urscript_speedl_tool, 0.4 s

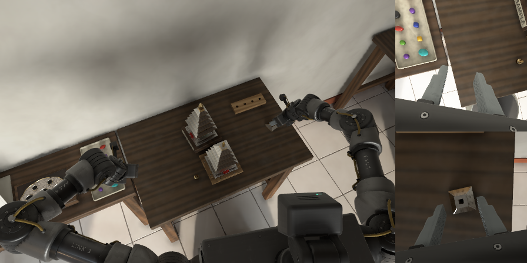R 366 1246 729, -22 93 31, 80 0 60, 48. L -280 1043 396, 1 93 36, 100 0 -4, 40. Base. Camera 2095, -1 88 47, 100 2 0

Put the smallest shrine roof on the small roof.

speedl(in_tool([-0.004, -0.003, 0.041, 0.00, 0.00, 0.00]), a=5) # right
rq_move(174) # right
speedl(in_tool([0.000, 0.000, 0.000, 0.00, 0.00, 0.00]), a=5) # left
rq_move(162) # left
set_base([0.000, 0.000, 0.000])
